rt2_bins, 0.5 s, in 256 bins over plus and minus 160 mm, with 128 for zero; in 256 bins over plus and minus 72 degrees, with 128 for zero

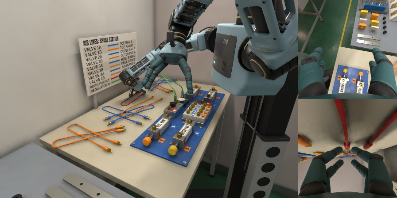R 451 -487 37, -41 -67 -61, 86 -52 0, 20, tips 19 -19 131, 19 17 131, -19 17 130, -19 -18 131. L 346 201 315, 22 60 -77, 94 -35 0, 112, tips 19 66 131, 19 -66 131, -19 -66 131, -19 66 131. Base. Camera 398 711 495, 1 -92 -40, -100 0 -2

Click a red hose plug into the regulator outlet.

0 128 128 124 128 128 128 207 128 128 128 128 128 128 128 128 128 128 128 128 128 128 128 128 128 128 0 128 128 128 128 128 128 128 128 128 128 128 128 128 128 128
